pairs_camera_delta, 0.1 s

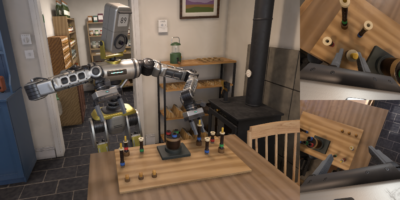R -166 68 1054, 37 92 -7, -72 24 -65, 110. L 267 171 1258, 29 95 -14, -85 19 -49, 40. Base. Camera 658, -4 -95 -31

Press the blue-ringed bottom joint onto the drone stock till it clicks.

R: position x=+0 y=+0 z=+0 | L: position x=+0 y=+0 z=+0
